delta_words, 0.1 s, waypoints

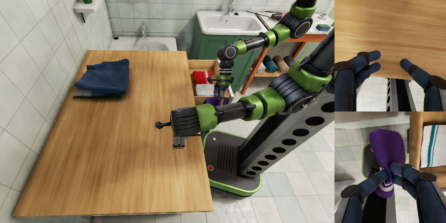R 304 682 658, 0 100 0, -3 0 100, 2, tips 0 -11 145, 12 8 146, -12 8 145. L 59 611 344, 0 100 0, -6 0 100, 32, tips 0 25 145, 12 -24 147, -12 -24 146. Base. Camera 1564, 3 78 62, 100 -3 0

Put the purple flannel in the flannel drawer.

R down 10 away 15 close 2t500522488i500484492m500484493 L down 1 close 1t500500500i500500500m500501501 B500500500
